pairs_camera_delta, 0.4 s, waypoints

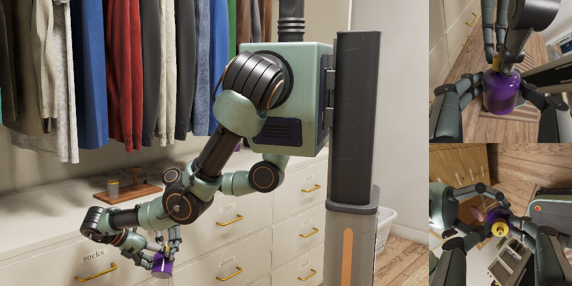R -149 314 1297, -7 79 -61, 48 56 67, 30, tips 0 -23 146, 12 22 146, -12 25 147. L -155 347 1266, 70 56 45, 70 -39 -60, 53, tips 0 36 145, 12 -34 146, -12 -34 146. Base. Camera 1298, 0 -98 -20

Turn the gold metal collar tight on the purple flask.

R: position x=+2 y=-1 z=+0 rotation rx=+4.0 ry=-41.6 rz=+32.5 grip=+1 thumb thumb_x=+0 thumb_y=+0 thumb_z=+0 index index_x=+0 index_y=+1 index_z=+0 middle middle_x=+0 middle_y=-1 middle_z=-1 | L: position x=+0 y=+0 z=+0 grip=-15 thumb thumb_x=+0 thumb_y=-38 thumb_z=-13 index index_x=+0 index_y=+34 index_z=-12 middle middle_x=+0 middle_y=+34 middle_z=-12 | base forward=+0 left=+0 turn_left=+0.0
